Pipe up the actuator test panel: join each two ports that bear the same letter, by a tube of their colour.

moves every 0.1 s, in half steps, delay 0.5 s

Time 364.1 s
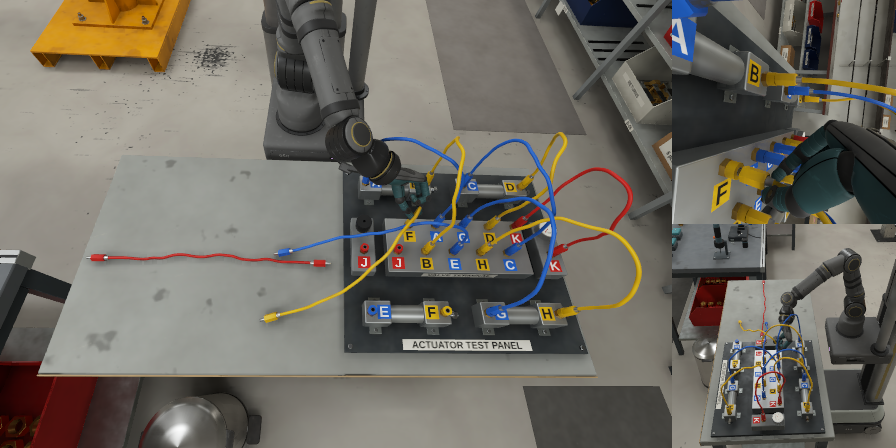C563 R550637329532574441588500547000t512530605i513548606m505537562e486567408

Ri504473486m500500497
R500504498t503526488
R500508500m500500497
R500514500t503523490i505475488
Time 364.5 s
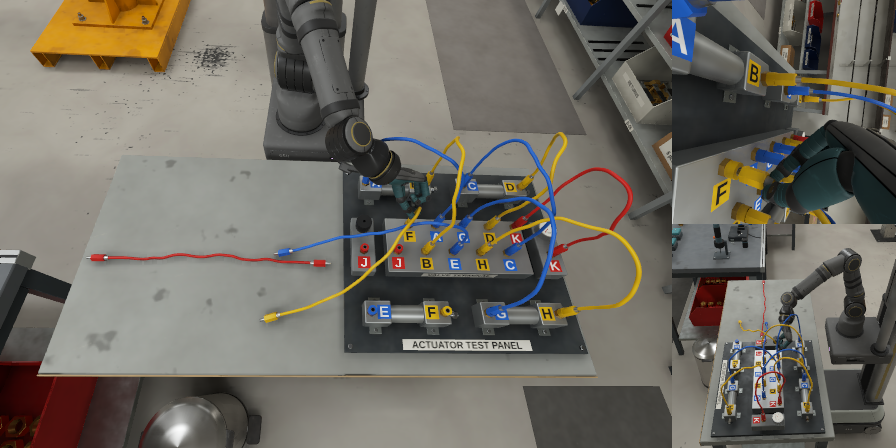C563 R550637329532574441588500547000t513531605i515546606m505537561e486567408

R500516500t503526488i505473486m500500497
R500518498
R500520498m500500498
Rm500501498
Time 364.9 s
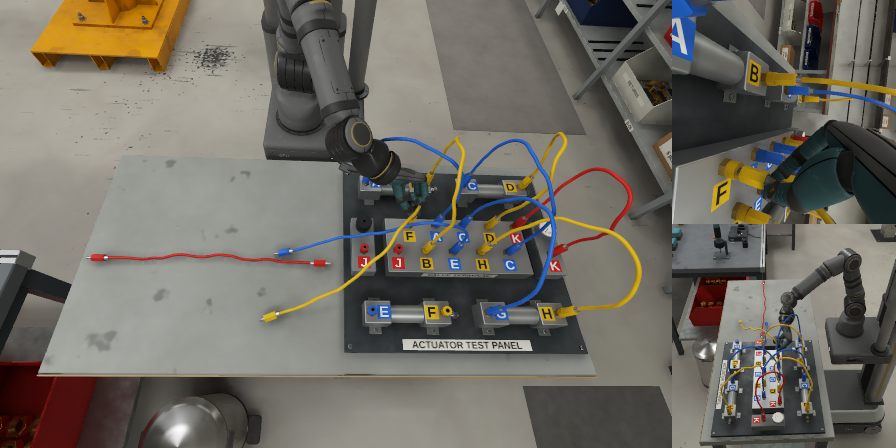C563 R550637329532574441588500547000t512532605i513546606m505537557e486567408

hold
R496516496
hold
hold
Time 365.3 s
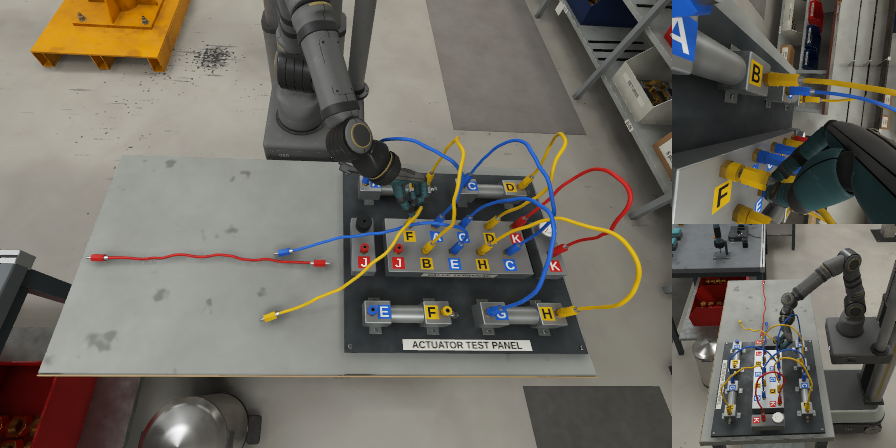C563 R550638329532574441588500547000t510532604i513547606m505537554e486567407

hold
hold
hold
R496520494
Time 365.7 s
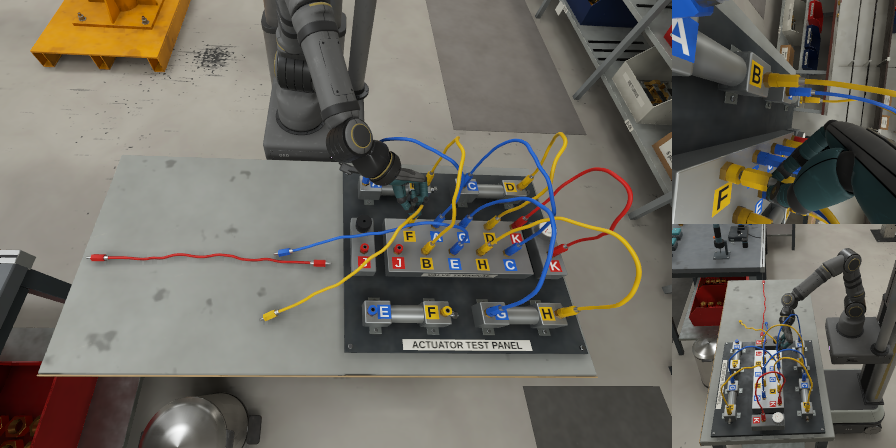C563 R550638329532574441588499547000t510533604i513547606m505538553e486567407

R494524492
R494526492
R496526492
R496524494
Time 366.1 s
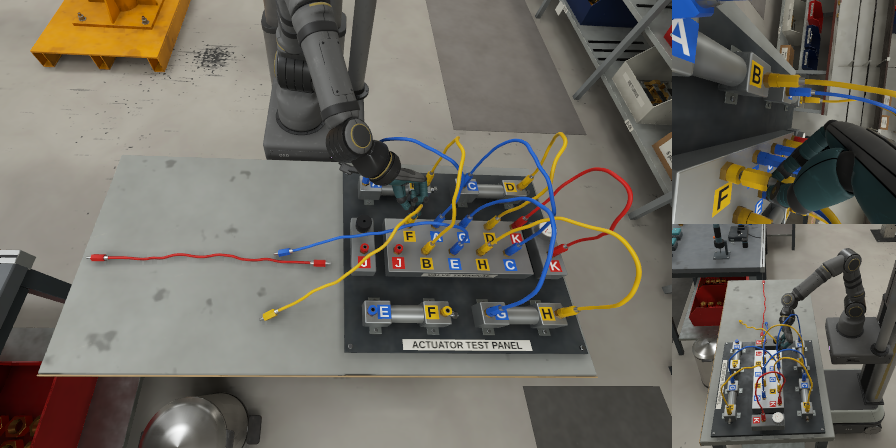C563 R550638329532574441588499547000t510533604i513547606m505538553e486567407

R496526492
hold
R494524490
R496514492
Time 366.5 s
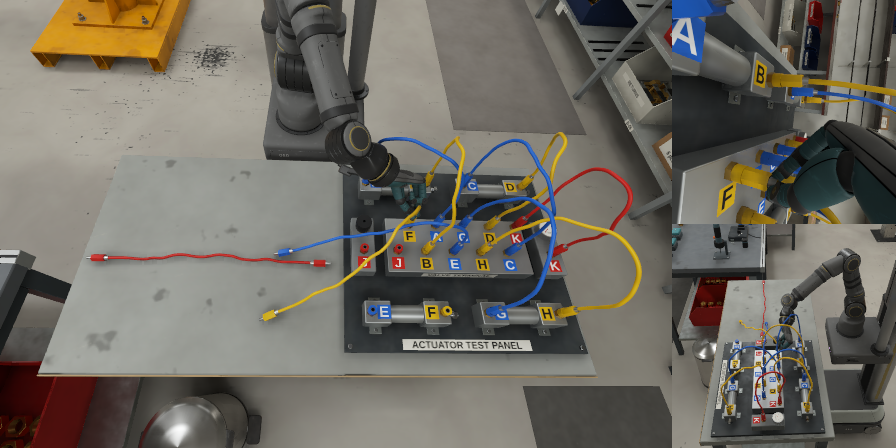C563 R550639329533574441588499547000t509533604i513547606m505538553e486568406

R498502494
R498492496
R498486496
R498486496
R498488498
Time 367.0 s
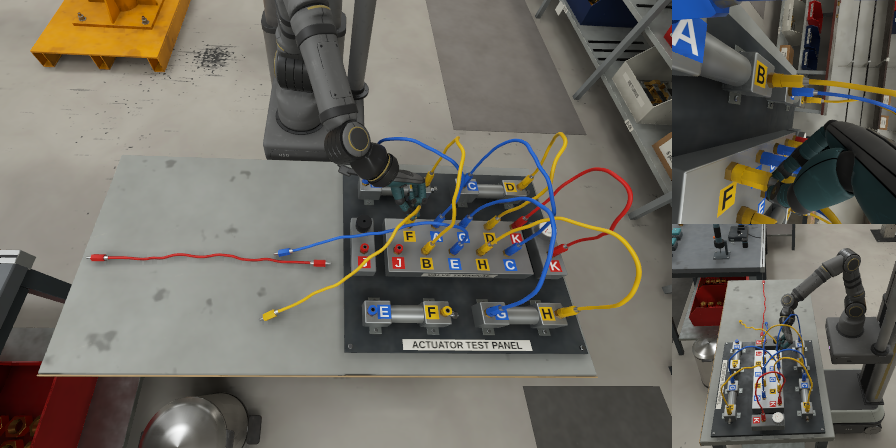C563 R550639329533573441588499548000t509533604i513547606m505538553e486568406

hold
hold
hold
hold
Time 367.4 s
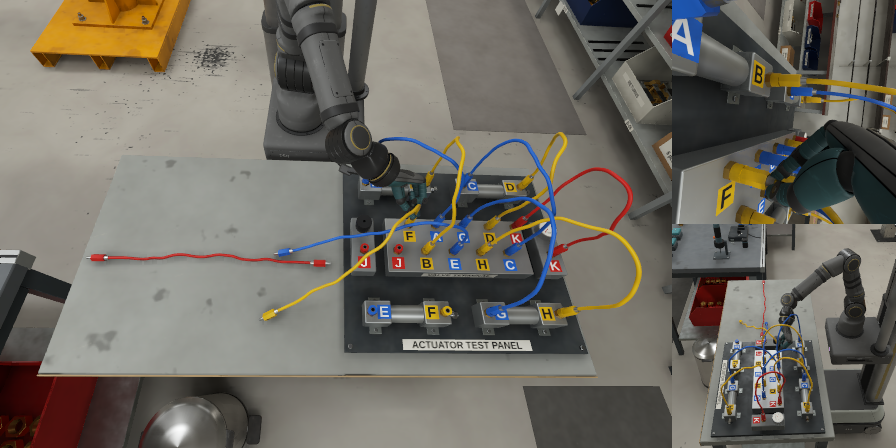C563 R550638329532574441588500547000t511533604i514547606m505538553e486568407

Rt503523489
Rt502516493i503482492m500500502
Rt500501498i500498497m500499506
Rt499490500i499510499
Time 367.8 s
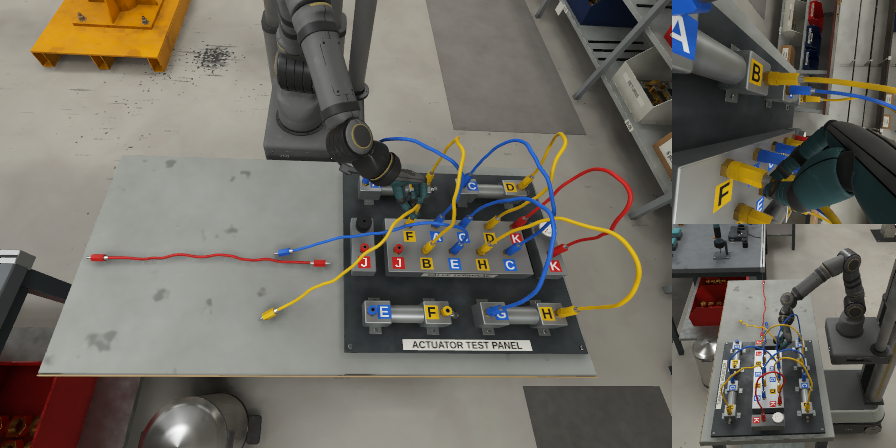C563 R550638328532574441588500547000t512533604i514546606m505538553e486567407

Rt499489500i499512499
Rt499489500i499512500m500500502
Rt500495500i500505500m500500502
hold
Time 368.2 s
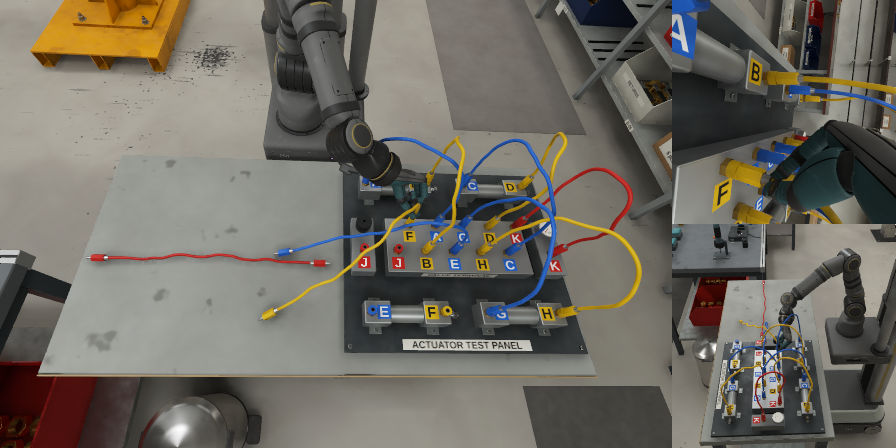C563 R550637328532574441588500547000t514533604i514545606m505538554e486567407

R496498502m500500502
R486482513502504500500m500500502
R473462521504510502500
R449448518510520502500
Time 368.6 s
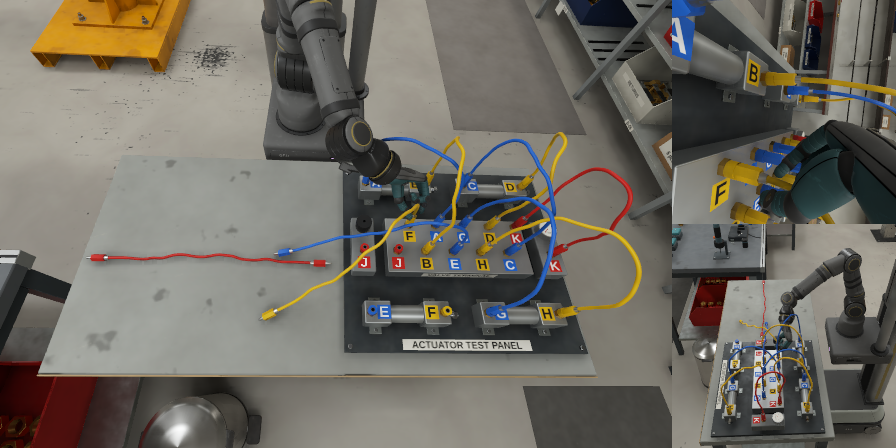C563 R550637329532574441588500547012t513522604i513557605m505537559e486567408

R424444505516530503500
R403450486520542503500
R395454472522548503500
R393462462520552501500
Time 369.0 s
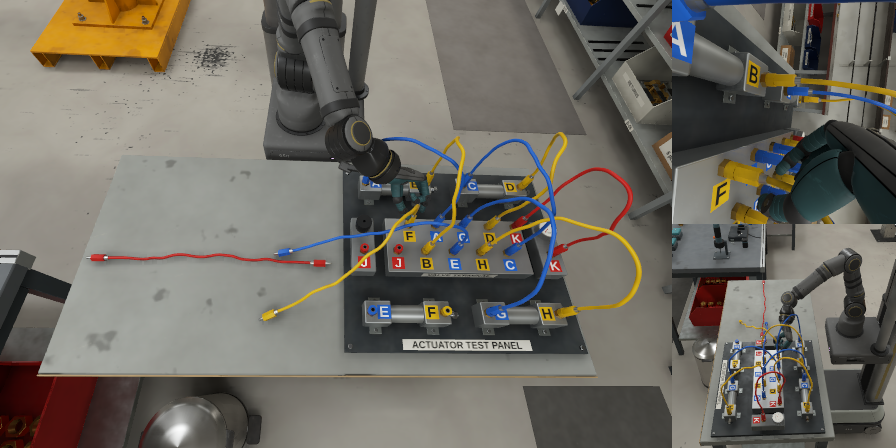C563 R549635330531575441589500546013t513521604i513558605m505537562e487566412

R394466458518554501500
R400472454514558503500
R410478453510562506500
R420484453504564508500
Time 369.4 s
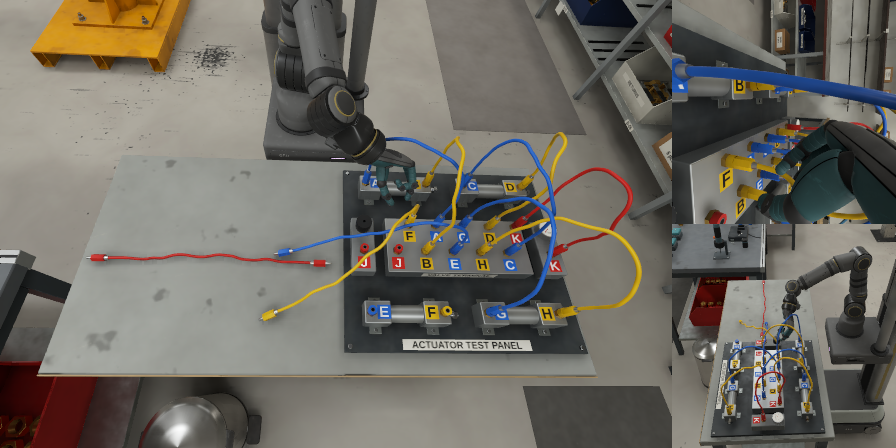C563 R535626330518580443596498528013t513521604i513558605m505537562e487565421

R430492451500566512500
R440500448497566514500
R448508446497568516500
R454520440495566516500
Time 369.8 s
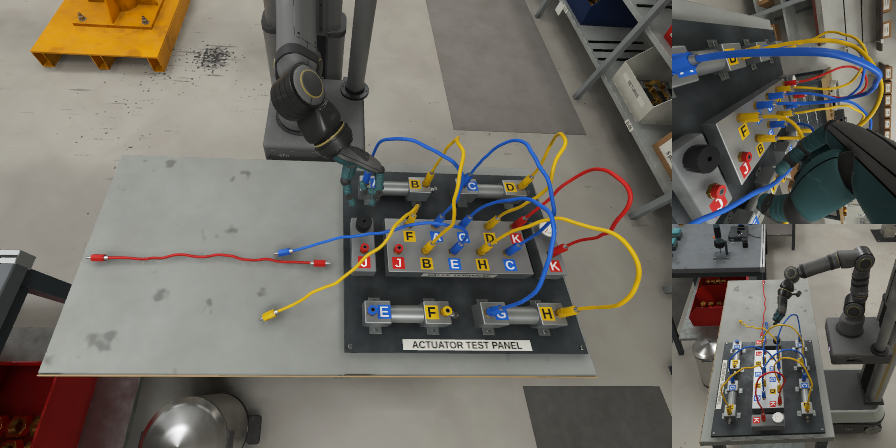C563 R516621323499586450600498494013t513521604i513558605m505537562e487565422

R455532432495564514500
R455548422492560508500
R455564414492556502500
R457582410492548496500
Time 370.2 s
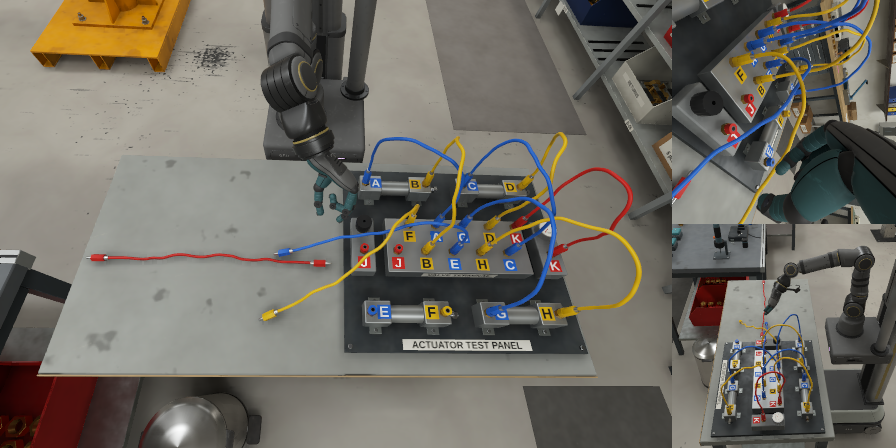C563 R503620315474586456590505456013t513521604i513558605m505537562e487565421

R457592410492540492500
R459592421492532490500
R462584435494526492500
R466572455496520494500
